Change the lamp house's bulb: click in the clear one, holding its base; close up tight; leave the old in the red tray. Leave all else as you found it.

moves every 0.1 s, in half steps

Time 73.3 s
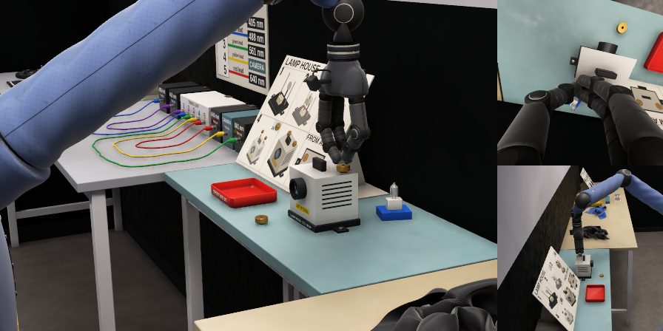C515 R538598632500600500455500589000t500492675i515505678m485505678e498505530

R496498502500586500500t500501500e495494504
R496498502500588500500
R495496503502586499500e507510501
R496498500502584499500e496494500
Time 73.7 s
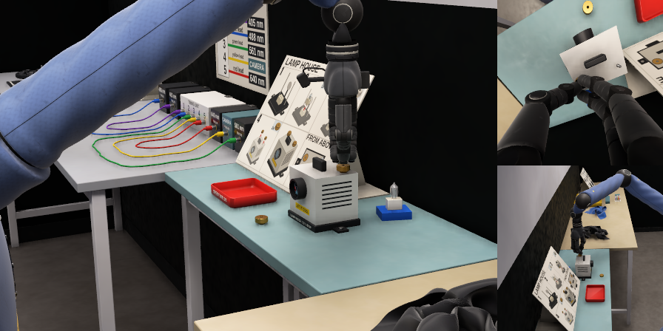C515 R538598632500600500518500598000t500492676i515505678m485505678e498505530

R496496500500586500500
R495496503500586500500e508512503
R497500504502584499500e499500503
R496498502502586499500e496496502
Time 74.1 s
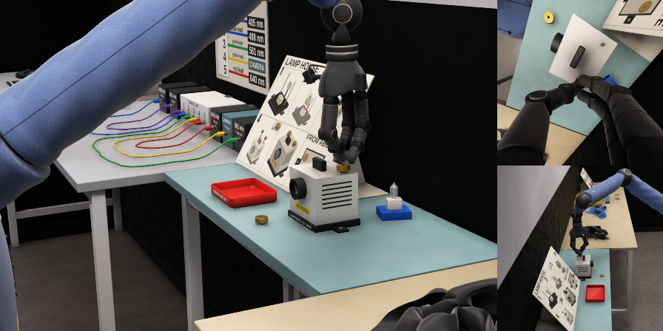C515 R538598632500600500573500569000t500492676i515505678m485505678e497504530

R495496503500590500500
R495498503501598502500e516524501
R497504504503584501500
R499514503502546499500
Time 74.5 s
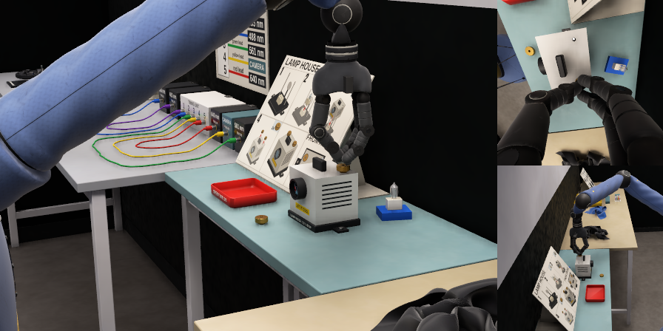C515 R538599632500600500599500513000t500492676i515505678m485505678e499507530

R496518502
hold
R496510502498484501500t500505498i500496498m500496498
R498510501498448501500t500512495i500491496m500491496
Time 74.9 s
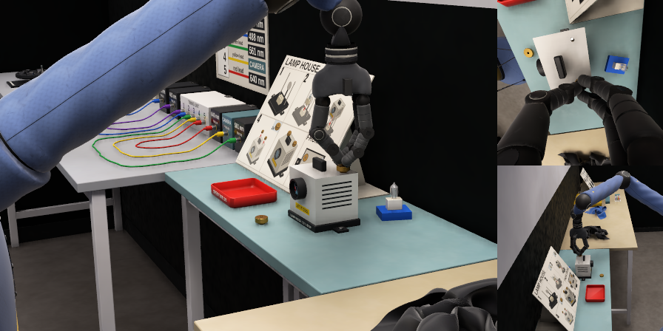C515 R538600632500600500598500519000t500493675i515505677m485505677e500508530

R497510499497416499500t500516492i500487494m500487494e491488504
R499510498499402498500e488480504
R499508498498398501500t500514493e487480504
R499508498498398501500e487482506
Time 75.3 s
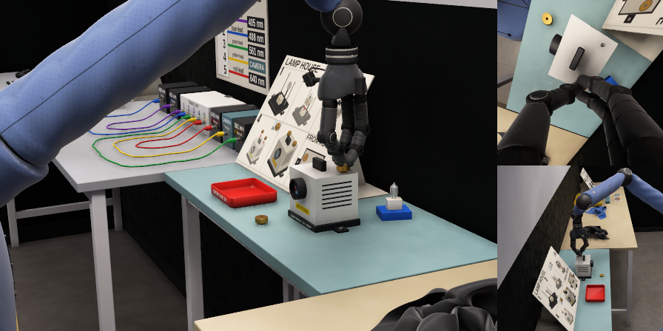C515 R538600632500600500562500578000t500494675i515504677m485503677e497503530

R500508500499398498500e485482505
R500508500499396498500e485480505
R502508499497396499500e485480510
R502508499497396499500e483478511
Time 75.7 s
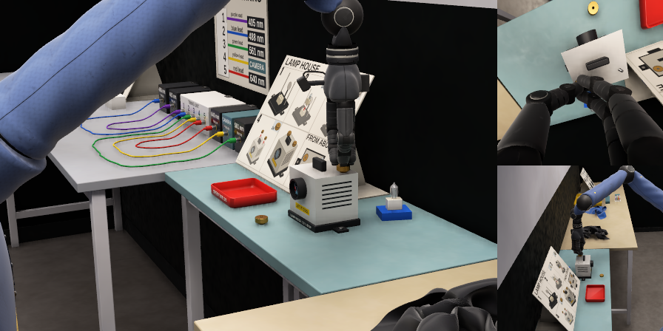C515 R538600632500600500493500600000t500494674i515503677m485503677e493497532

R502508499499396498500e480478510
R503508501500396500500e480478510
R503508501499396498500e480478514
R501508502499396498500e477476516
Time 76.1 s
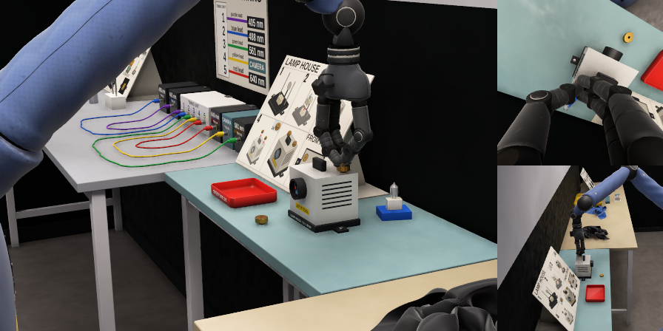C515 R538600632500600500426500568000t500495674i515503677m485503677e487491534

R501508502499394498500i500489495m500490495e475476517
R502508504499392498500e474476520
R500508504499394498500m500489495e474476520
R500508504499392498500e471474523
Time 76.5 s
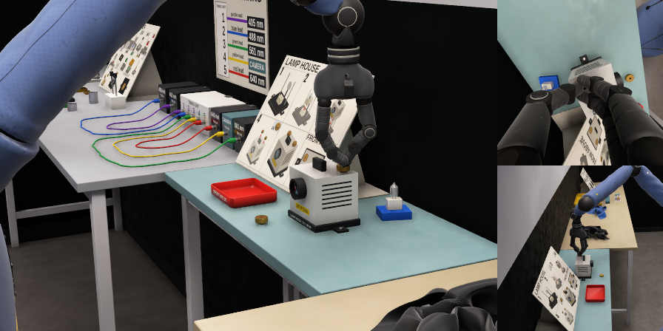C515 R539600633500600500400500497000t500495674i515503677m485503677e480485538

R500508504500388500500e471474523
R499508503500386500500t500514493i500487495m500488495e468476525
R497508504499388498500t500511495i500490496m500490496
R497508504499388498500t500507497i500493497m500493497
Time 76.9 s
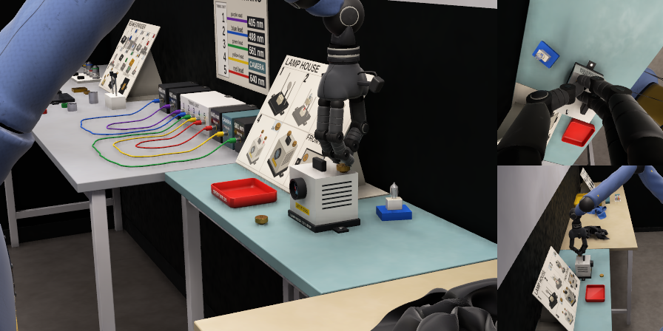C515 R538600633500600500434500425000t500495675i515504677m485503677e472478543

R497508504499386498500t500503499i500496499m500496499
R496508502500386500500t500500501i500498500m500498500
R496508502500392500500t500501500
R496508502500398500500t500499500i500499500m500499500e486492513
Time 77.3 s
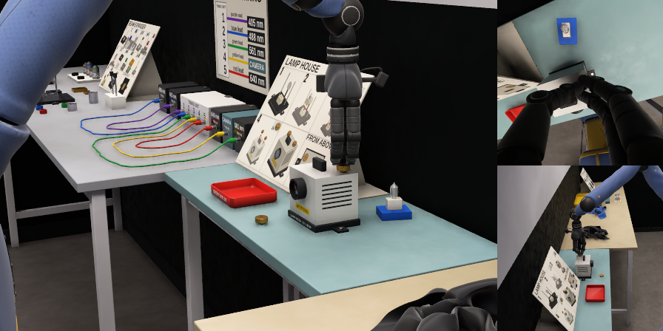C515 R538599633499600500508500400000t500494675i515505677m485504677e464473549

R496510500499400498500t500501499i500497499m500498499e502500504
R496510500499400498500e506504499
R496508500500400500500e506506499
R497508499500402500500t500502500e506506499
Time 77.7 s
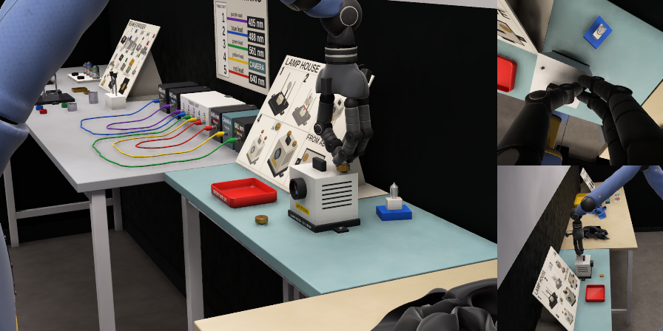C515 R538600633500600500566500425000t500493675i515504677m485503677e463472549

R497508499500402500500e509506500
R497508499499400498500e509506500
R497508499499400498500e508506503
R497508499498410501500e508506503
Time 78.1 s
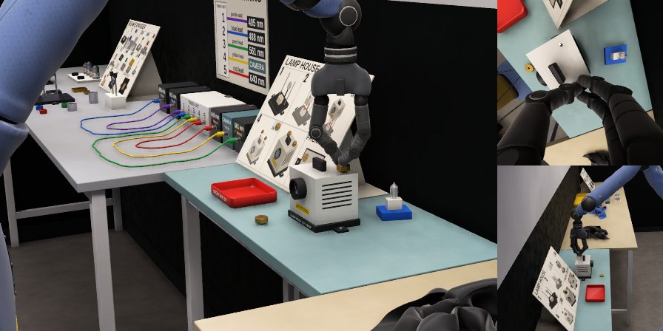C515 R537599633500600500600500495000t500493675i515504677m485504677e463472548

R498510501498446501500e509508505
R498510501500480500500
hold
hold
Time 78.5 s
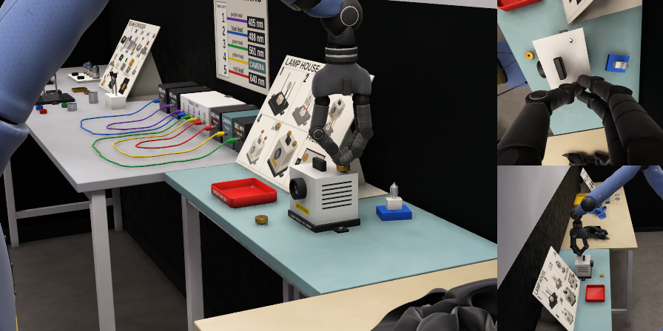C515 R537599633499600500600501510000t500493675i515504677m485504677e463472548

R498496501499498498500
R498486501499506498500
R498486501500546500500i500499499m500499499
R496490502500588500500
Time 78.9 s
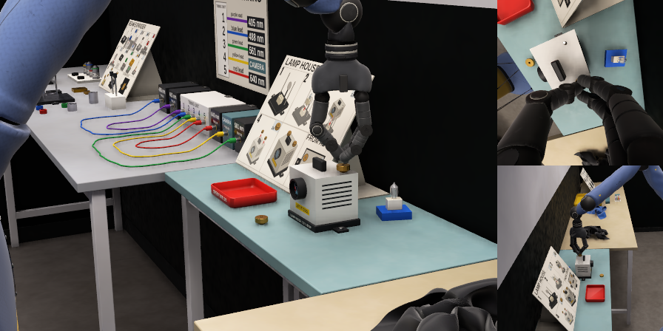C515 R538598633500600500599500487000t500493675i515505677m485505677e464472547

R497496504500608500500i500498499m500498499
R498498505500612500500t500504499i500496499m500497499
R499498503500610500500t500504498i500496498m500496498
R499498503500608500500
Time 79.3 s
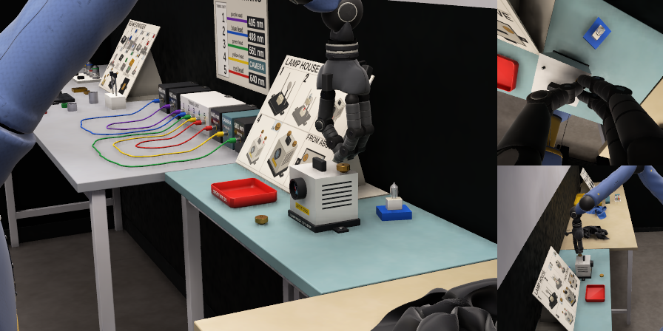C515 R538598633500600500558500419000t500494675i515505677m485505677e473478541

R499498503500608500500t500501499i500498499m500498499
R499500503500608500500t500499500i500500501m500500501e559552480
R499498503500606500500i500499500m500499500
R500498500500604500500i500499500m500499500
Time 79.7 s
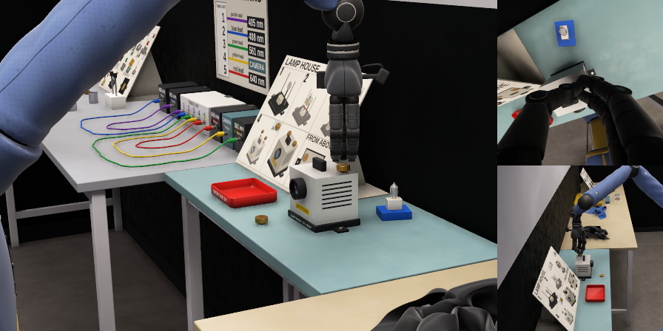C515 R538598633500600501492501400000t500493675i515505678m485505678e483487536

R498498501500604500500i500500499m500500499
R498498501500596500500e522526500
R498498501498592501500
R498498501498588501500i500499500m500499500
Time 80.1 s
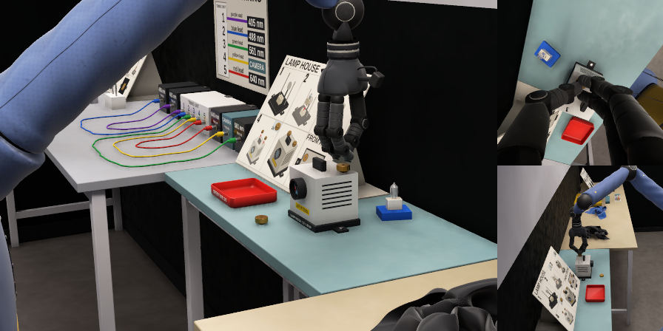C515 R538597633500600500422500437000t500493675i515505677m485505677e488492534

R500500500500592500500m500499500
R499500498500596500500e526530494
R499498498500598500500
R496496500500600500500
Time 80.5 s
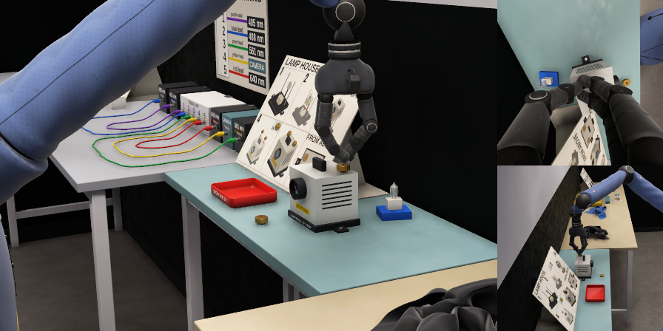C515 R539597633500600500400500504000t500493675i515505677m485505677e493498532

R496500500500600500500e521530497
R497498499500600500500
R497498499500600500500
R496498500500594500500e513518498
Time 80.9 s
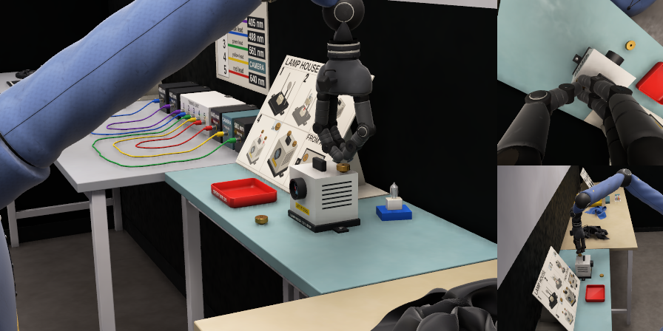C515 R539598632500600500429500570000t500493675i515505677m485505677e497504530

R496498500500590500500e505508502
R494496501500588500500e495494504
R496498500500588500500e496494502
R496498500502586499500
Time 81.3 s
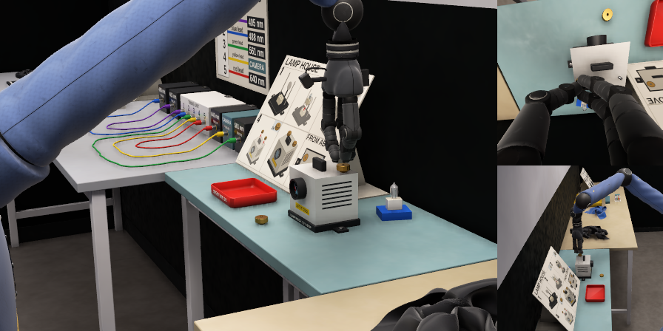C515 R538598632500600500486500599000t500493675i515505677m485505677e497503530

R496498502502586499500e511516499
R496500502501586502500e497498504
R495498503501586502500
R495496503500586500500e507510501
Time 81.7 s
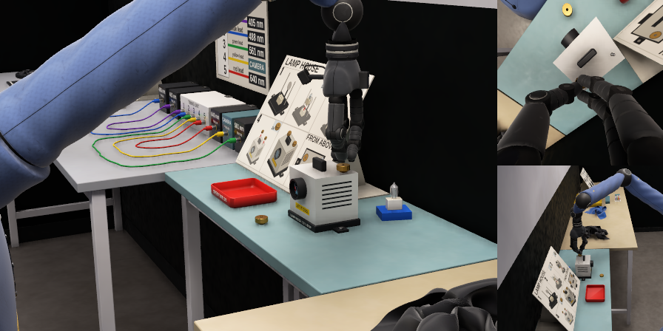C515 R538598632500600500548500588000t500493675i515505677m485505677e497504530

R496498502500586500500e497498504
R496498502500586500500e495496504
R495496503502588499500
R497498504502594499500e515524499
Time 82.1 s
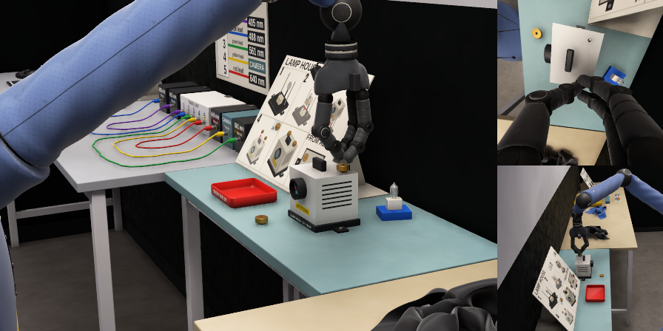C515 R537598632500600500591500541000t500493675i515505677m485505677e498504530

R497502504500584500500
R495512504500548500500
R495516503500516500500
R497512499
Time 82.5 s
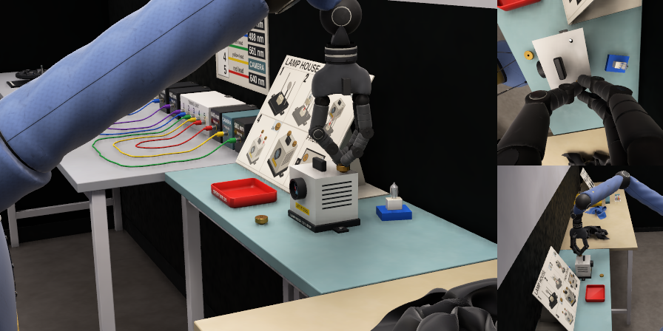C515 R537599633500600500599500510000t500493675i515505677m485505677e500508530

R497508499500488500500t500505499i500496499m500496499
R497508499498450501500t500511495i500491496m500491496e497496504
R499510498497418499500t500516492i500487494m500487494e492486506
R499508498497402499500t500512494i500489495m500490495e489484505
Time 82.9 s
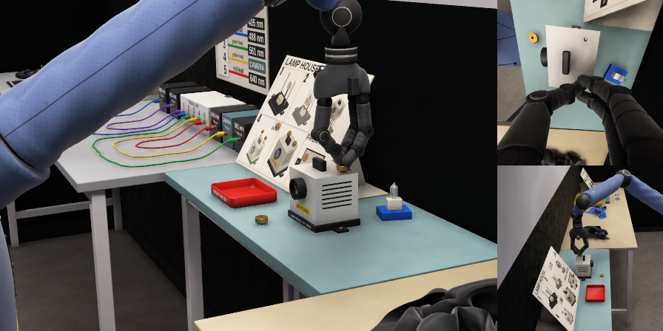C515 R538599632500600500587500549000t500495674i515504677m485504677e499506530

R499508498498398501500m500489496e487484504
R499508498498398501500i500491496m500491496e487482504
R499508498499396498500e485480505
R501508497499396498500e485480505
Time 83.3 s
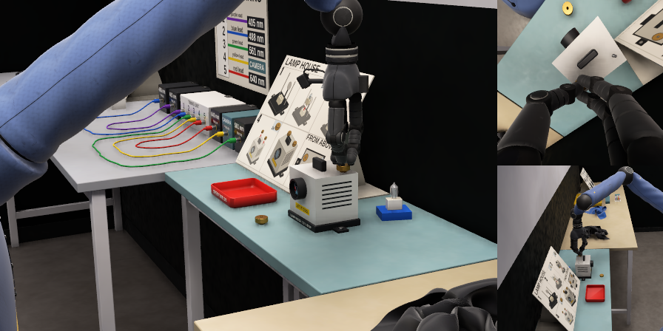C515 R538599632500600500530500595000t500495674i515504677m485503677e495500531

R502508499497398499500t500512494i500490495m500490495e485482510
R502508499497398499500t500513493i500489495e483478511
R503508501499396498500t500514493m500489495e481476512
R503508501500398500500i500488495e479478512
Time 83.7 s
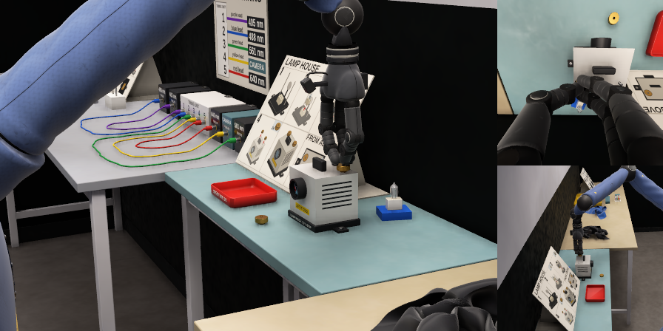C515 R538600632500600500458500591000t500495674i515503676m485503677e490494533

R503508501499396498500e478478513
R501508502499396498500e477476516
R501508502499394498500e478476518
R501508502499392498500i500489495e476476519
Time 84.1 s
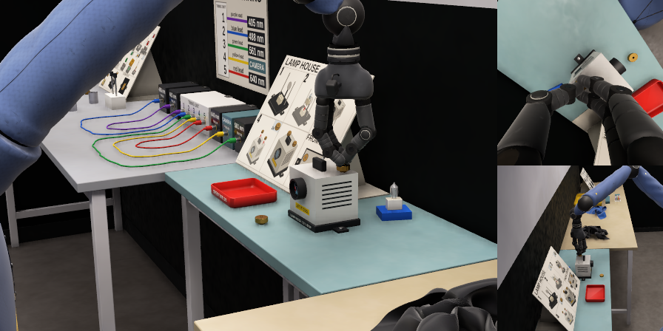C515 R538599632500600500407500536000t500495674i515503676m485503677e484488536

R502508504499392498500e474476520
R500506504499392498500e471474523
R499508503500392500500
R499508503500388500500
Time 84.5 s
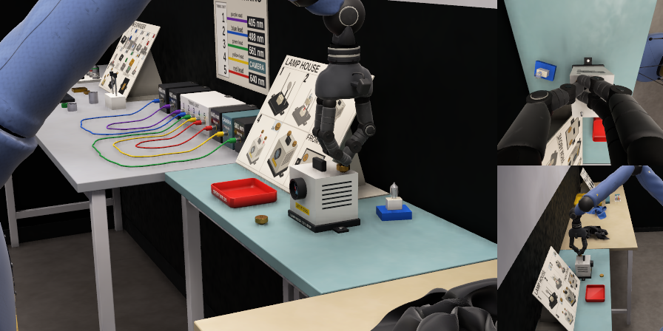C515 R539599633499600500405499469000t500495674i515504677m485503677e477482540

R497506504499386498500e465474528
R497506504499388498500
R495506503499386498500
R496506502499386498500e461478530
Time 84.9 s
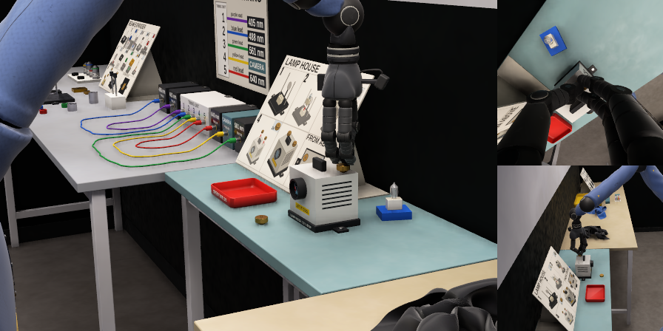C515 R538599633500600500468500405000t500495674i515504677m485503676e468475546

R496506502500390500500m500489495
R496506500500396500500e486494513
R496506500500400500500t500510495i500490496m500490496e504502498
R495506498500402500500t500507497i500493498m500493498e508504498
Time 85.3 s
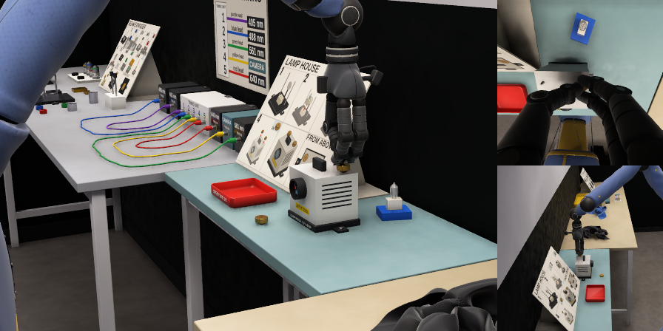C515 R538599633499600500541500409000t500495674i515504677m485503676e463472549

R496506500499402498500t500503499i500496499m500496499e506504499
R496508500499400498500t500501500i500499500m500499500e506506499
R496508497500400500500e507506501
R496508497498400501500t500502499i500498499m500499499e507506501
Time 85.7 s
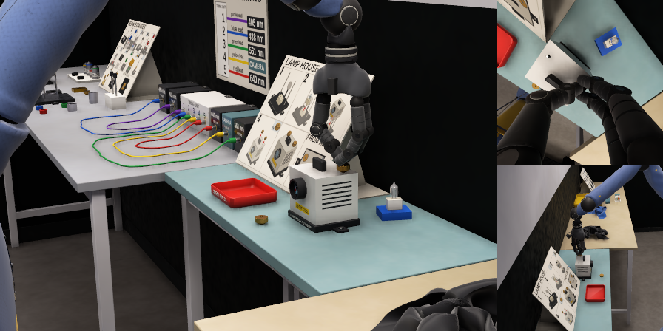C515 R537599633500600500591500459000t500494675i515504677m485503677e463472549

R496508497497400499500t500503499i500497499m500498499e507506501
R497508499499408498500t500505498i500496498m500497498e507506501
R499508498500442500500t500507497i500495498m500495498e507506501
Rt500508497i500494498e508506503
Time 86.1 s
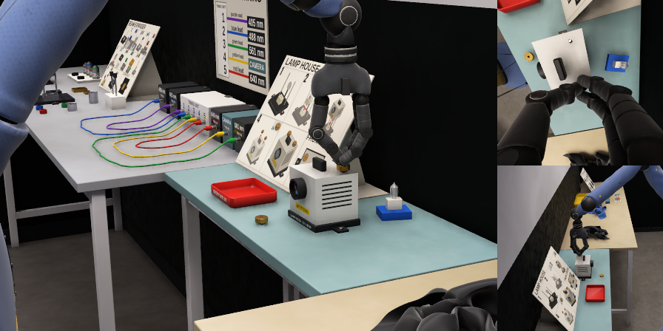C515 R537599633500600500600500510000t500494675i515504677m485503677e463472548

Ri500493497m500494497
Rt500509496m500493497
R498506501t500510496i500492497
R498496501499498498500t500510495i500492496m500492496
R498486501499506498500t500511495
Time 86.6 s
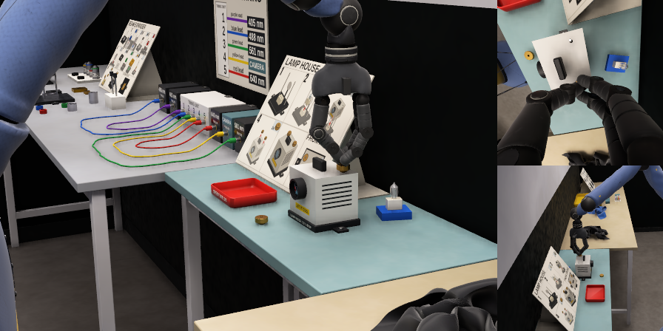C515 R538599633500600500600500510000t500495675i515503677m485503677e462472549

R498484501500546500500t500509496m500493497
R496488502500588500500t500510495m500492496
R498496501500608500500i500491496
R499498503500612500500t500511495m500491496
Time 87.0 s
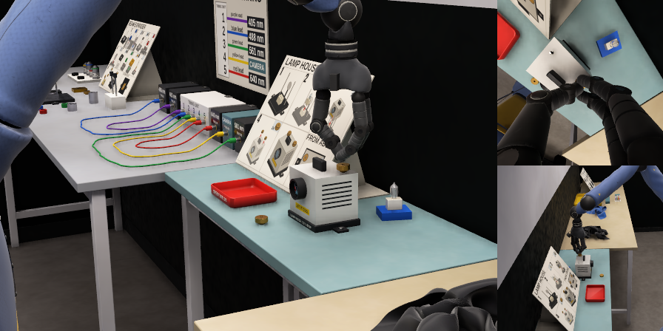C515 R538597633500600500586500448000t500495675i515503677m485503677e467474544

R499500503500612500500t500512494
R500498504500608500500
R498498505500608500500t500508496i500493497m500493497
R499498503500608500500t500503498i500497498m500497498e560554477
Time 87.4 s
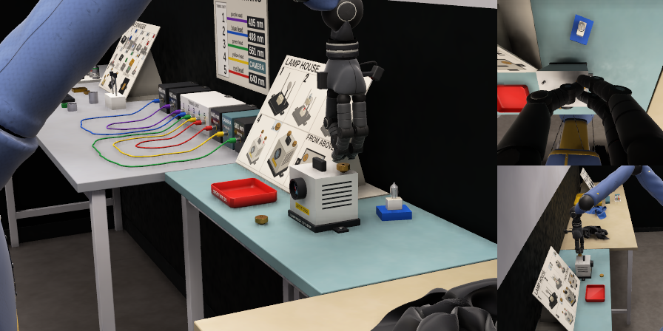C515 R538597633500600500532500405000t500495675i515504677m485504677e477481539

R498498501500606500500t500499500i500501500m500501500
R500500500500604500500t500497501i500502501m500502501
R499498503500602500500
R498498501500598500500t500498500i500501500e524526499
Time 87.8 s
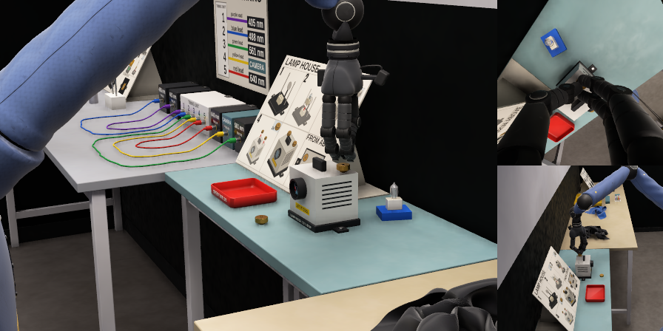C515 R539597633500600501447501415000t500493675i515505678m485505678e486491534

R500498500500590500500
R498498501500586500500
R499500498500592500500e524530499
R499500498500598500500
